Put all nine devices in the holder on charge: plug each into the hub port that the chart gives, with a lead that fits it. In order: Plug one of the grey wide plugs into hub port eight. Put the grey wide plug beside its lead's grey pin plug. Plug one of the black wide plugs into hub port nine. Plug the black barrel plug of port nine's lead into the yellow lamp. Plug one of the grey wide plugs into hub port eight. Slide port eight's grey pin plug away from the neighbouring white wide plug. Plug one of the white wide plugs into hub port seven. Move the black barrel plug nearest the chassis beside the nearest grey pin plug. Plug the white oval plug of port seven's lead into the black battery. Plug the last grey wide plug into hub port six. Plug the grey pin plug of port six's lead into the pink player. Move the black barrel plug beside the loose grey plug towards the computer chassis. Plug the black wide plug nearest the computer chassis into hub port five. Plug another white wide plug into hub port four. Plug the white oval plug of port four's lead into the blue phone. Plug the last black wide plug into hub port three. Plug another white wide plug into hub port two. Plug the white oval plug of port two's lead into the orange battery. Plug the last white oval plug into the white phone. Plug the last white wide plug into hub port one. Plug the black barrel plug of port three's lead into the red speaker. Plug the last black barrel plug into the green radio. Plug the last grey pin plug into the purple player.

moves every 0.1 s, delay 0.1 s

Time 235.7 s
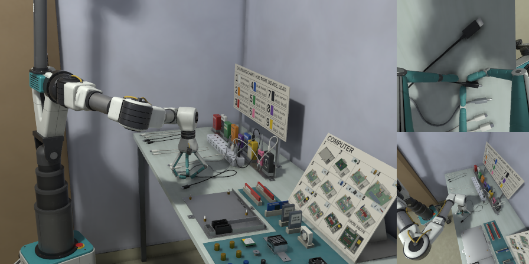C518 R493707700500600500410500543021t500483667i515508667m486509667e449610622

R498499500t500504500i496498500m504498500
Rt500504501i496498500m504498500
Rt500504501i496498500m504498500
Rt500504501i499500500m500500501
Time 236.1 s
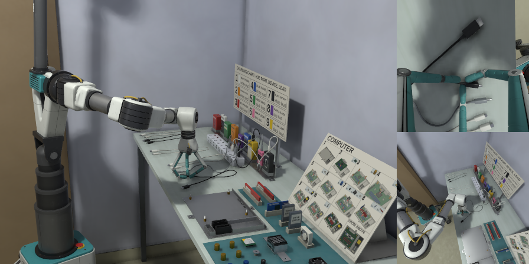C518 R493707700500600500410500543011t500489667i511506667m490506668e449610623

Rt500504501i500501500m499500500
Rt500505500
Rt500505500
Rt500505500m501500499
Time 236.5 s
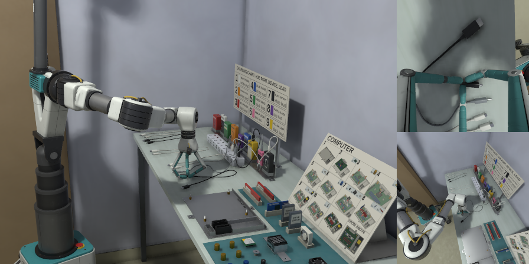C518 R493707700500600500410500543008t500494667i511506668m489506668e449610622

Rt500505500
Rt500501500
Rt500501499i496497498m504497498
Rt500503497i493496496m507495496
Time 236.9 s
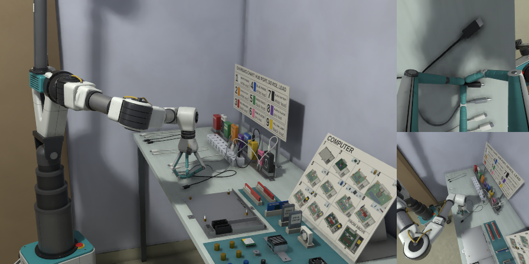C518 R493707700500600500410500543006t500497667i510507668m489508668e449610622

Rt500504497m507495496
Rt500503498i497498498m505496497
R499499500t500502499i498499499m504497498
hold
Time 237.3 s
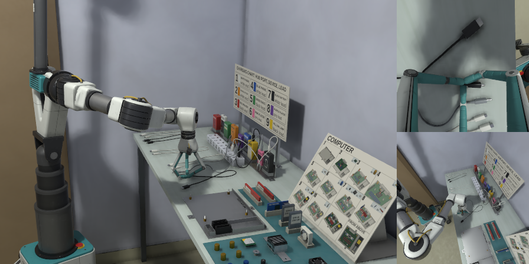C518 R493707700500600500410500543002t500498666i507504666m491507667e449610622

hold
R499500500
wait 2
Rt500503499m505496498
R499499500i497498499
Rt500504498i497498498m506496497
hold
R499500500
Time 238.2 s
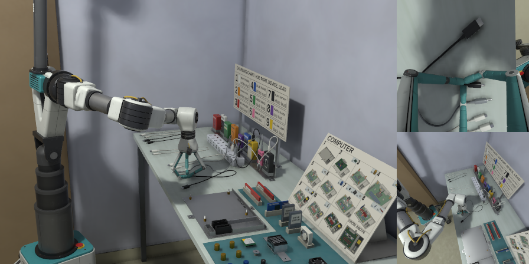C518 R493707700500600500410500543002t500498666i507504666m491507667e449610622

Rt500502499i498499499m504496498
hold
Rt500503499
Ri497498499m505496498
Rt500504498i496498498m506495497
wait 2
R499495500
